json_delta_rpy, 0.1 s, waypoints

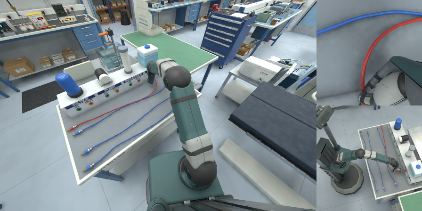R 784 126 48, 90 -14 -42, -35 37 -86, 0, tips 18 38 124, 16 56 125, 7 44 64. Base. Camera 12 164 632, 61 -7 -79, -11 -99 0

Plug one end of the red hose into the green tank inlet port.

{"arm": {"position": {"x": 5.8, "y": 1.7, "z": 1.7}, "rotation": {"roll": 0.2, "pitch": -0.6, "yaw": -0.3}, "thumb": {"thumb_x": 0.4, "thumb_y": 23.4, "thumb_z": -10.1}, "index": {"index_x": 4.9, "index_y": -25.7, "index_z": -11.9}, "middle": {"middle_x": 0.0, "middle_y": 0.5, "middle_z": -1.1}}}
